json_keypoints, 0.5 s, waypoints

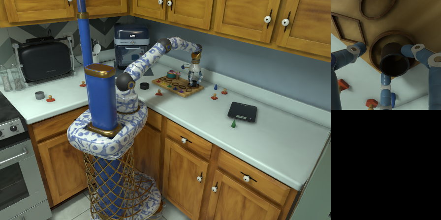R 619 -246 69, -2 0 -100, 100 -3 -2, 58, tips 0 -42 147, 30 18 147, -29 17 147. Base. Camera -1049 -700 795, 81 32 -50, 40 -92 4
{"arm": {"points": [620.6, -246.0, 189.1, 579.8, -244.4, 69.8, 657.3, -247.0, 68.5], "thumb": [0.0, -42.0, 146.5], "index": [30.0, 18.2, 147.3], "middle": [-28.8, 16.6, 147.0]}, "base": [0.0, 0.0, 0.000]}

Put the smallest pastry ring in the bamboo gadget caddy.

{"arm": {"points": [620.3, -246.0, 189.1, 574.6, -244.3, 69.9, 661.9, -247.2, 68.4], "thumb": [0.0, -42.3, 146.5], "index": [37.2, 21.7, 148.2], "middle": [-35.5, 20.2, 147.9]}, "base": [0.0, 0.0, 0.001]}
